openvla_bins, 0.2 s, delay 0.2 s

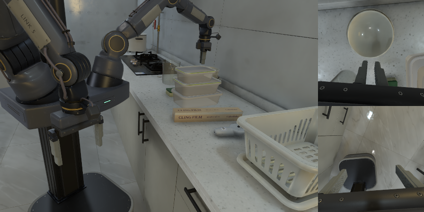R -213 119 593, -6 92 40, -64 27 -72, 110. L 262 -269 1330, -3 91 42, 18 42 -89, 16. Base. Camera 1264, 6 -92 -39

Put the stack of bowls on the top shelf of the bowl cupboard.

128 128 128 128 128 128 255 122 127 138 116 108 114 36 128 128 128
